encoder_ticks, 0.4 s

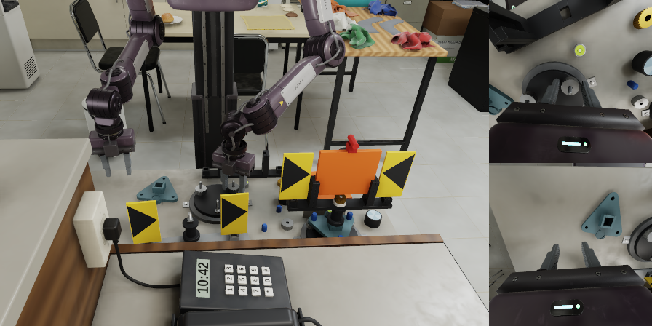R joints -25 -5 9 107 4 -82 -19, 311 -269 112, 0 0 -100, -10 100 0, 44. L joints 12 19 -56 80 -49 -62 75, 309 50 41, -1 0 -100, 45 89 0, 44. Torso joints 931. Base. Camera 1193 -2 764, -81 7 -58, 7 100 3
1766,1992,2151,3268,2089,1115,1828,44,2186,2269,1407,2960,1488,1344,2900,44,931,0,0,2048

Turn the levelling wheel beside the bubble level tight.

1766,1992,2151,3267,2089,1115,1828,44,2059,2225,1546,2991,1652,1264,3189,44,931,0,0,2048
